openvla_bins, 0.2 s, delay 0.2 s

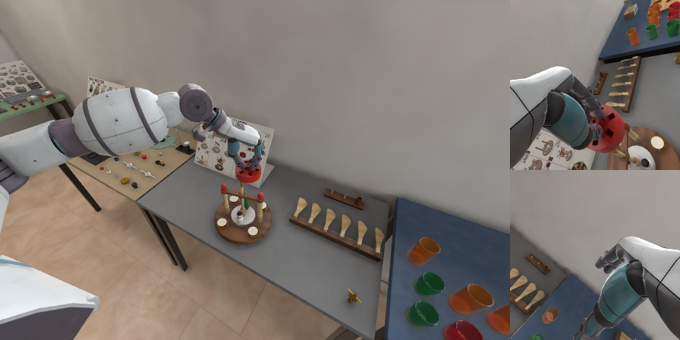R 554 -32 370, 0 74 67, 31 -64 71, 119, tips 21 -14 152, 30 130 154, 6 130 155. L -26 -20 686, 5 71 70, -98 18 -11, 8, tips 20 -44 152, 34 -72 154, 8 -73 154. Base. Head 18 42. Camera 1555, 0 -74 -67

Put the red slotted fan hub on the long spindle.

128 128 128 128 128 128 255 128 128 128 128 128 128 128 128 128 126 129 131 129 127 128 0 128 128 128 128 128 128 128 128 128 128 128 128 128 128
